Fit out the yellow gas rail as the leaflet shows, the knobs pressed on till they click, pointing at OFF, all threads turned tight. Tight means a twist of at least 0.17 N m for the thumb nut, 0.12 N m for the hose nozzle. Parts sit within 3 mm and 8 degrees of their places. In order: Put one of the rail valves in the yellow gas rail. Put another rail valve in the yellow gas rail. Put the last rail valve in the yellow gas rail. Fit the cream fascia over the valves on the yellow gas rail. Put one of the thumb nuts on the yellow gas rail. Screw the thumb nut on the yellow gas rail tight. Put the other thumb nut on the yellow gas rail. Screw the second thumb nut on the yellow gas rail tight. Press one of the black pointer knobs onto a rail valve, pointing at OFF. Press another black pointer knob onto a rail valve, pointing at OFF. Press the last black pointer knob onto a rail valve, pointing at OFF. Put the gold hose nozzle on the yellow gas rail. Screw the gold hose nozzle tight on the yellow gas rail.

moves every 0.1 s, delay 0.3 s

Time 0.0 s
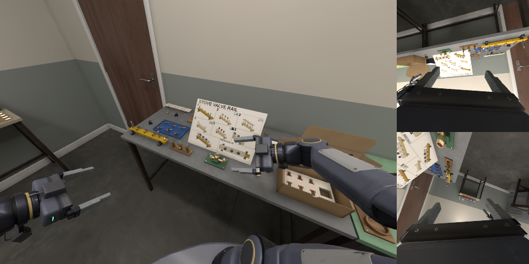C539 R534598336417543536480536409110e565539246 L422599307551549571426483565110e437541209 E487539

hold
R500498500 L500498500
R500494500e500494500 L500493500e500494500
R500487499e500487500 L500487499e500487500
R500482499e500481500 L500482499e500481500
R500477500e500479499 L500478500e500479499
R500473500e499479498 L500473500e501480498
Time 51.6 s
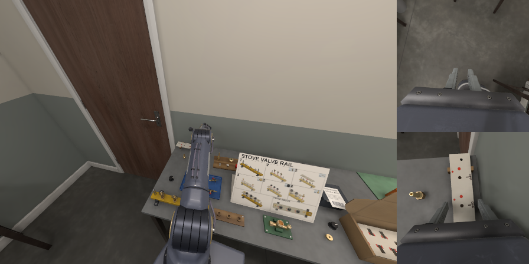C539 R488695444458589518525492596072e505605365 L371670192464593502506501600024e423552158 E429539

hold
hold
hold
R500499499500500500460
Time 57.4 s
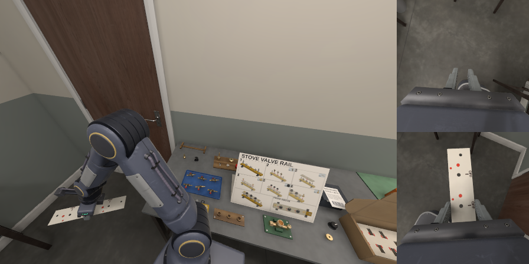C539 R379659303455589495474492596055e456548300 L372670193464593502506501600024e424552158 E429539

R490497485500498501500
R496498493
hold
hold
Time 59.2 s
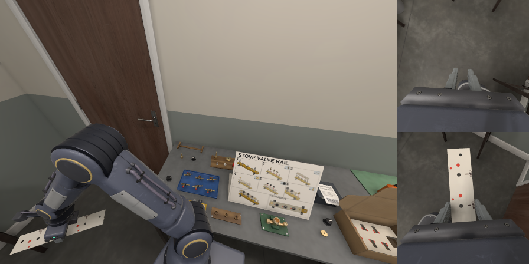C539 R370658289455589493467492594055e449549293 L372670192464593502506500600024e424551158 E429539

B442506433
B447505438
B454504446
B465503458
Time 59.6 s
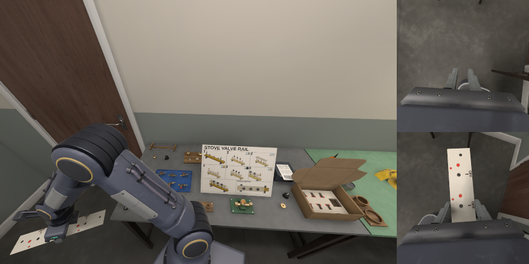C539 R368657289455589492467491594055e446549293 L371670192464593502506501600024e422551157 E429539

B479501475
B491499489
R499501501500500499500 B493492488
R500500501 B487482474
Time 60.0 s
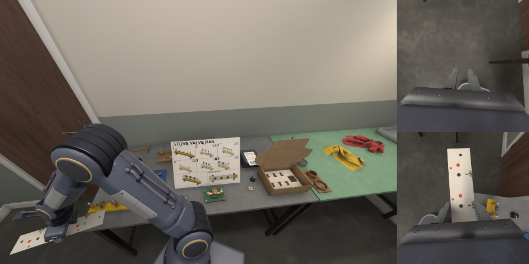C539 R368657290455589492467491594055e449550294 L371670193464593502506500600024e422552159 E429539

B477472457
B470464444
B465458436
B463456432
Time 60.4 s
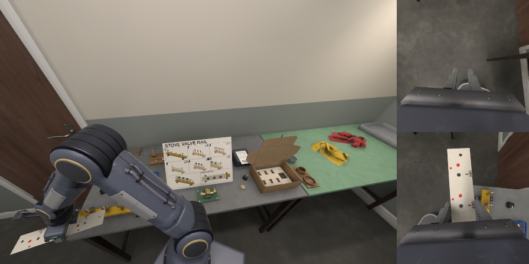C539 R370658290456590493467492594055e452550294 L372671193464593502506500600024e425551159 E429539

B464458433
B468463440
B475470453
B482478466
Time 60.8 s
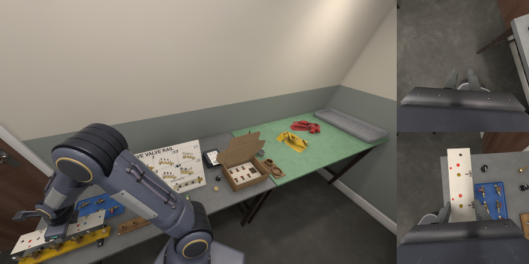C539 R369657289456589492467492594055e450549293 L372670192464593502506501600024e424551158 E429539

B492489484
hold
hold
hold
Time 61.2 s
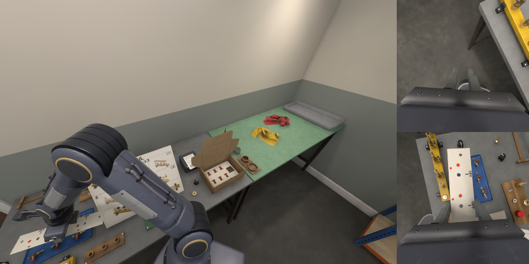C539 R368657289455589492467492594055e449550293 L371670192464593501506501600024e422552157 E429539

hold
hold
hold
hold
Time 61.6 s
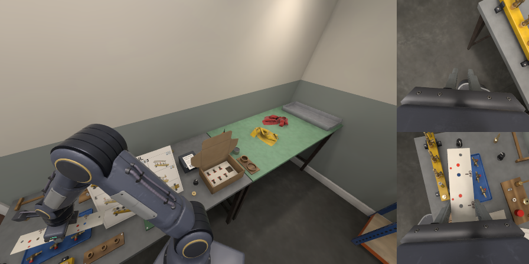C539 R369658290456589493467492594055e450550293 L372670193464593502506500600024e424552158 E429539

E503500
E518500
E543500
E574500
E603500
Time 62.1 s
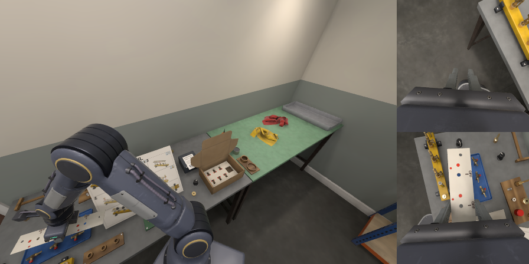C539 R369658291456589493468492594055e451550294 L371670194464593502507500600024e423552159 E429539

E629500
E647500
E657500
E657500
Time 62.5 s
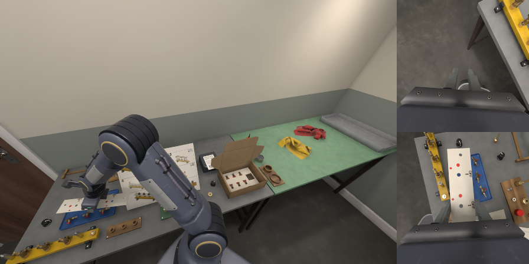C539 R396658330456589508500492600055e475550306 L367670237467593513539500592024e405552188 E448539

E649500
E632500
E608500
E578500
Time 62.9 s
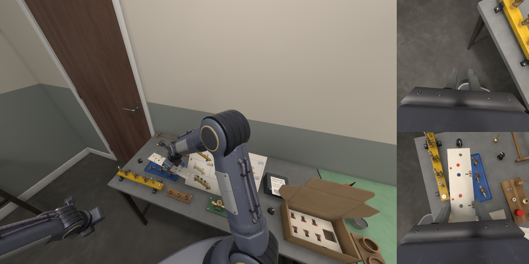C539 R483657373470589533562492578055e530550305 L402670318482593531588500548024e401552256 E486539

E545500
hold
hold
hold
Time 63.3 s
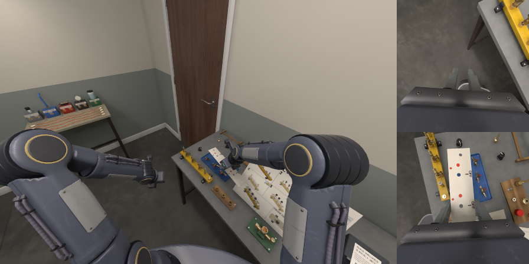C539 R548657366488589543590492543055e561549285 L452670352498593536600500505024e423551297 E512539

hold
hold
hold
R495501503
R489503509500499500500
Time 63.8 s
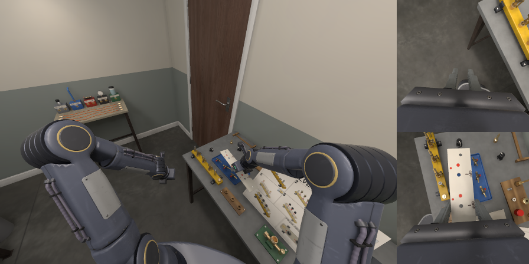C539 R554657364490589544592492539055e563550282 L457670355499593536600500500024e427551300 E515539

R480506517500497500500
R472508524501496500500
R464511531501496500500
R456513537501495500500
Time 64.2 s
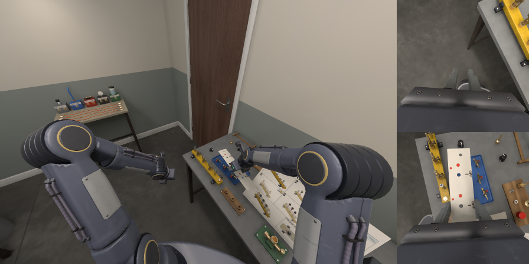C539 R549659368489589543591492541055e560552286 L457670355499593536600500500024e427552300 E515539

R454514540501495500500
R453515541501495500500
R457515537501495500500
R461516534501495500500
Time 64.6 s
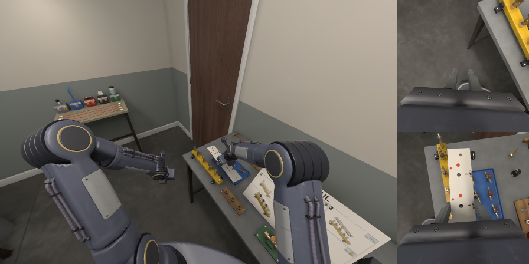C539 R529666386486589543588491548055e549563298 L458670354499593536600500500024e427551300 E515539

R468515528501496501500
R476513521501497501500
R488509512
R495506505
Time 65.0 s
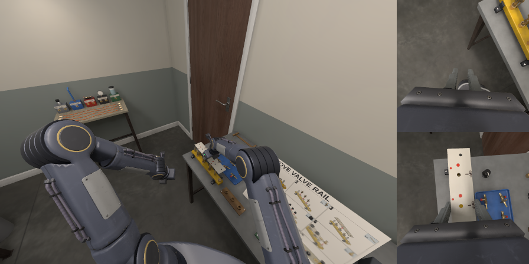C539 R513674400483589542584491553055e539580308 L458670354499593536600500500024e427551300 E515539

R499503501
hold
hold
hold
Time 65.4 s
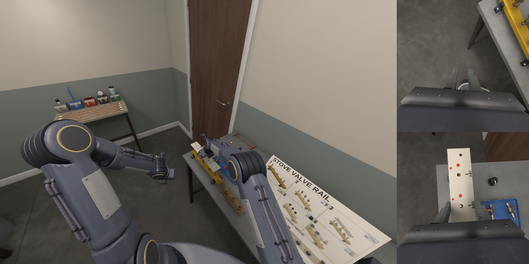C539 R510676403482589542584491554055e537586311 L458670354499593536600500500024e427551300 E515539

R501499498
R501501498
R501503499500499500500
R501504499
R501504499
R501504498
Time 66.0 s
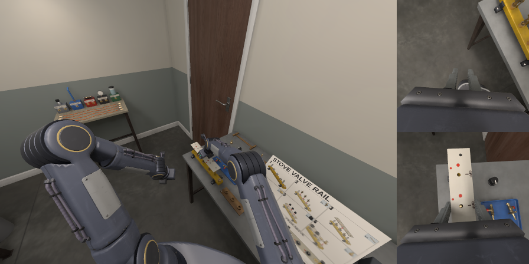C539 R510677402482589542584491554055e537586311 L458670354499593536600500500024e427551300 E515539

R501504498
R500504499
R500505499
R501506499
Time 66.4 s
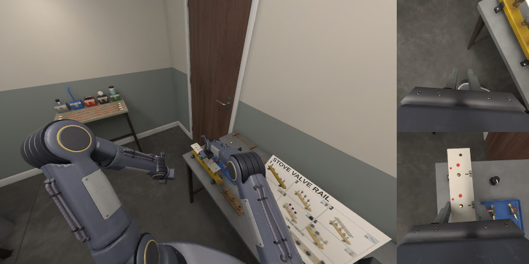C539 R510680402482589542583491555055e537588312 L458670354499593536600500500024e427551300 E515539

R501505499
R501505499
R501506499
R501499499500500500500
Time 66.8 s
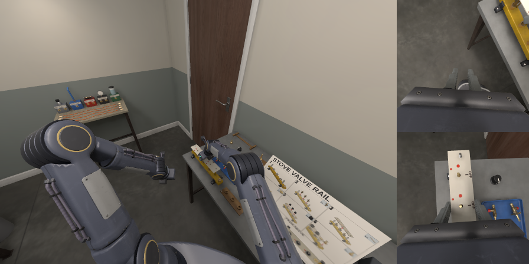C539 R510681403482589542583491555056e537589312 L458670354499593536600500500024e427551300 E515539

hold
hold
hold
hold
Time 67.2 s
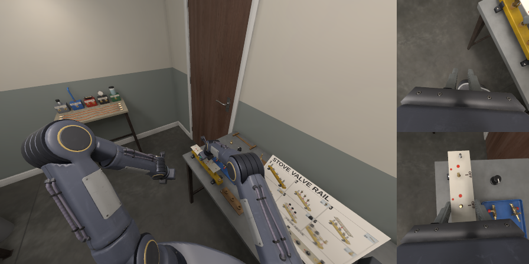C539 R510681403482589542583491555055e537589312 L458670354499593536600500500024e427552300 E515539

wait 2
R501497499500501500500
R501494499
R501490499
R501488499
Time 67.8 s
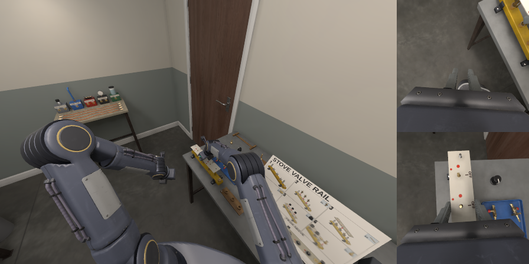C539 R510681402482589542583491555055e537588312 L458670354499593536600500500024e427551300 E515539

R501490499
R501492499
hold
hold
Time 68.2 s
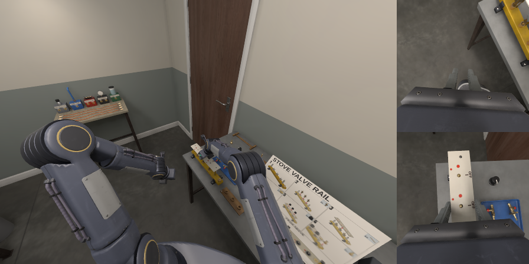C539 R510677403482589542584491554055e537586311 L458670354499593536600500500024e427551300 E515539

hold
hold
hold
hold
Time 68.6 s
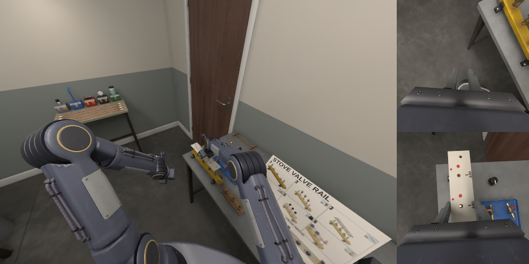C539 R510676402482589542584491554055e537586311 L458670354499593536600500500024e427551300 E515539

hold
hold
R500499499501500501500
R500501500503500502500
R500502500504500503500
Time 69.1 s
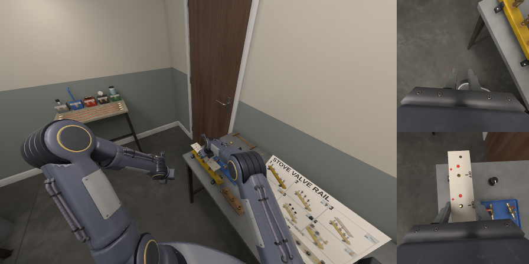C539 R510676402482589542584491554055e537586311 L458670354499593536600500500024e427551300 E515539

R501503499
R501503499501500501500
R500504499
R501504499
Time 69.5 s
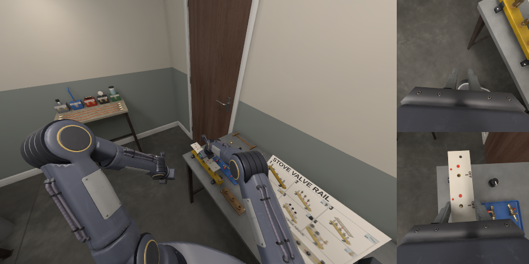C539 R510678403480587545584491554055e539585311 L458670354499593536600500500024e427551300 E515539

R501504499
R501503499
R501505498
R501507498
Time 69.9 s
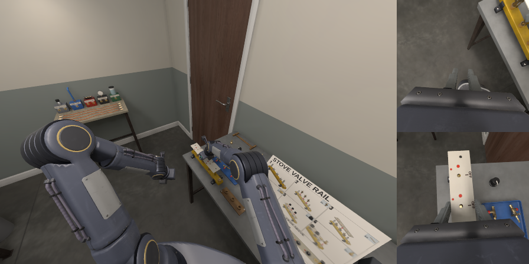C539 R510679403479587546584491554055e539587312 L458670354499593536600500500024e427551300 E515539

R501510498
R501499499
hold
hold
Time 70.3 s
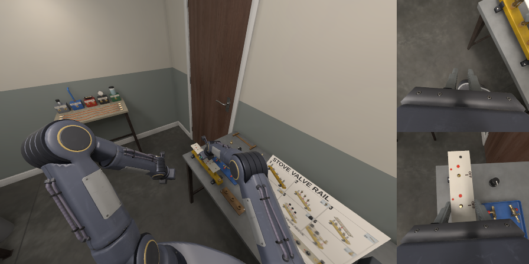C539 R510680404479586546584491554055e539587312 L458670355499593536600500500024e427552301 E515539

hold
hold
hold
R500497498
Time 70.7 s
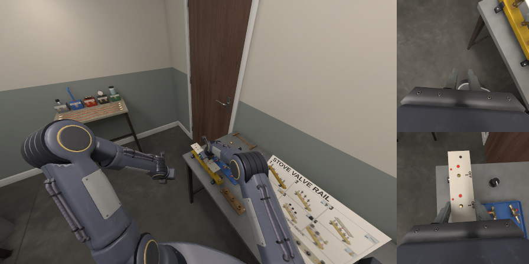C539 R510679403479586546584492554055e539587312 L458670354499593536600500500024e427551300 E515539

R500496498
R501493498
R501492499
R501492499
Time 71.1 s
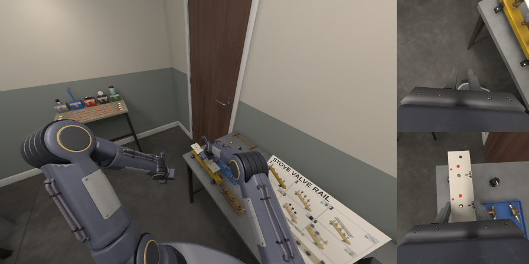C539 R510679403480587546584491554055e539586311 L458670354499593536600500500024e427551300 E515539

R501494499
hold
hold
hold
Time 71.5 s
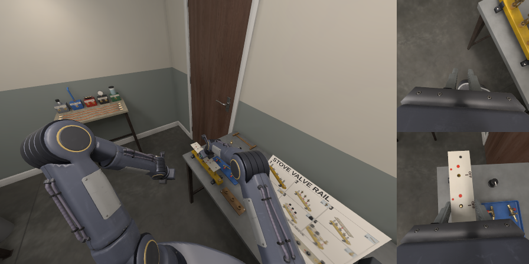C539 R510676403480587546584491554055e539585311 L458670354499593536600500500024e427551300 E515539

hold
R500501498501500501500
R500503498
R501503498
R501503498
R501503498
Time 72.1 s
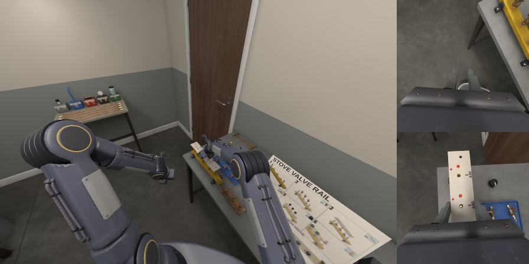C539 R510677403479586546584492554055e540585311 L458670354499593536600500500024e427551300 E515539

R501502499
hold
hold
hold
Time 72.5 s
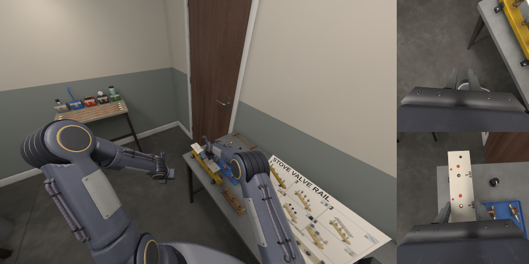C539 R510679402479586546584492554055e540586311 L458670354499593536600500500024e427551300 E515539

R500499498
hold
R500500498
R501501499
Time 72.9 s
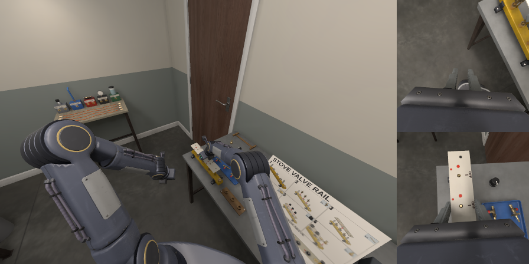C539 R510679402479586546584492554055e540586311 L458670354499593536600500500024e427551300 E515539

R501503499500499500500
R501503499
R501504499
R501504499
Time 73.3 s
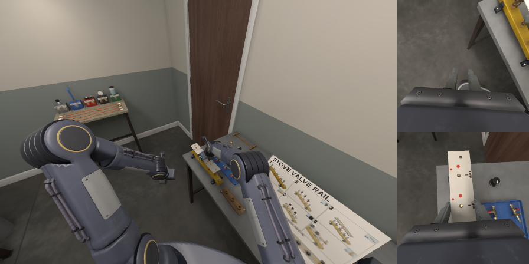C539 R510680402479586546584492554055e540586312 L458670354499593536600500500024e427551300 E515539

R501504499
R501503499
R501502499
hold
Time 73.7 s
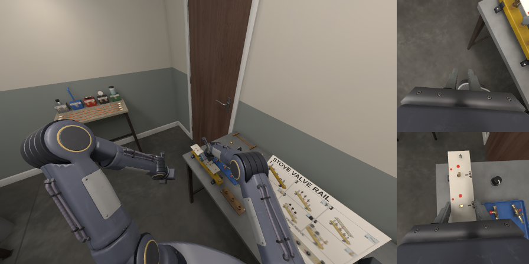C539 R510682402479586546584492554055e540588312 L458670354499593536600500500024e427551300 E515539

hold
R501500499501500500514
hold
hold
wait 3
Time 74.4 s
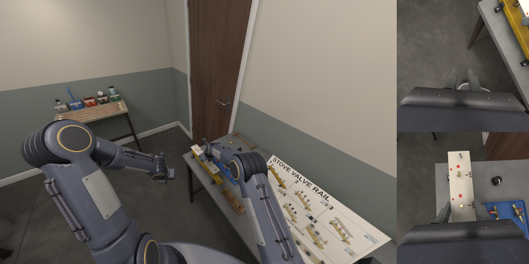C539 R510683403479586546584491554055e539588312 L458670354499593536600500500024e427551300 E515539

R500499498
hold
hold
hold
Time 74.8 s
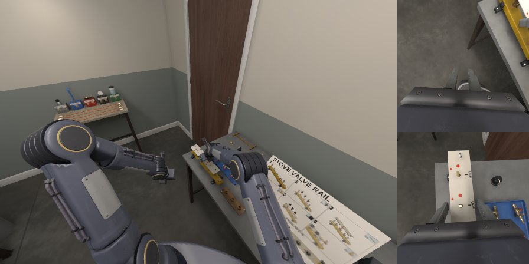C539 R510683402479586546584491554069e540588312 L458670354499593536600500500024e427551300 E515539

hold
hold
hold
hold
